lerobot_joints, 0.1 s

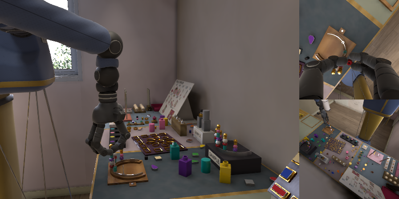R joints 96 94 -116 120 -73 -11 -91, 433 -634 96, 0 -1 -100, -90 -43 0, 5, tips 0 -15 158, 15 9 160, -15 15 160. Torso joints 803. Camera 384 -1392 393, 24 96 -15, 97 -24 -1
{"j1.pos": 95.6, "j2.pos": 94.0, "j3.pos": -116.1, "j4.pos": 120.2, "j5.pos": -72.6, "j6.pos": -11.1, "j7.pos": -90.6, "grip.pos": 3, "thumb_x.pos": 0.0, "thumb_y.pos": -15.0, "thumb_z.pos": 158.5, "index_x.pos": 15.2, "index_y.pos": 8.6, "index_z.pos": 159.5, "middle_x.pos": -15.2, "middle_y.pos": 15.4, "middle_z.pos": 160.1, "t1.pos": 803.4}

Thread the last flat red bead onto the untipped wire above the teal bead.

{"j1.pos": 95.3, "j2.pos": 93.3, "j3.pos": -116.1, "j4.pos": 119.5, "j5.pos": -72.2, "j6.pos": -11.0, "j7.pos": -90.6, "grip.pos": 1, "thumb_x.pos": 0.0, "thumb_y.pos": -13.9, "thumb_z.pos": 158.3, "index_x.pos": 15.2, "index_y.pos": 8.5, "index_z.pos": 159.6, "middle_x.pos": -15.2, "middle_y.pos": 12.6, "middle_z.pos": 158.5, "t1.pos": 803.4}
